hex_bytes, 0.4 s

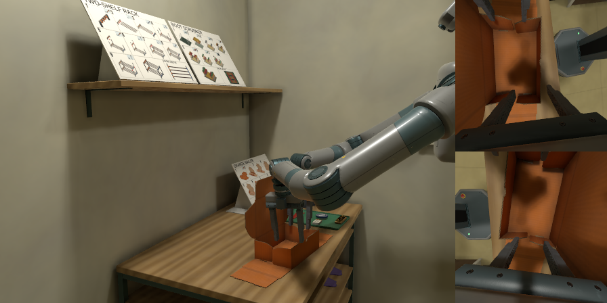R 286 507 1469, -1 100 1, -81 -1 59, 67. L 211 492 1280, 11 99 1, 87 -9 -49, 83. Base. Camera 1412, 0 13 99, 100 2 0

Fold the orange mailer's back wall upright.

8008008008008008007995C66D27A5860807473590800800800
